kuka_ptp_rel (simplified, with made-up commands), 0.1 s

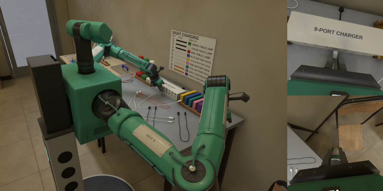R joints 122 90 -101 125 -91 102 -112, 425 -485 217, 21 -14 -97, -57 -82 0, 25. L joints 103 44 -118 103 66 -56 69, 683 236 49, 49 -1 -87, -1 -100 0, 15. Torso joints 536. Base. Camera -223 -883 723, 49 74 -45, 83 -55 1

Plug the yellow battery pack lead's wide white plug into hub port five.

R: PTP_REL {A1 -0.12, A2 0.03, A3 -0.11, A4 0.02, A5 -0.13, A6 -0.18, A7 0.00}
L: PTP_REL {A1 0.18, A2 -0.54, A3 -0.54, A4 -0.96, A5 0.72, A6 0.77, A7 -0.43}
L: GRIP(0.0)
SET_torso({t1 1.2})
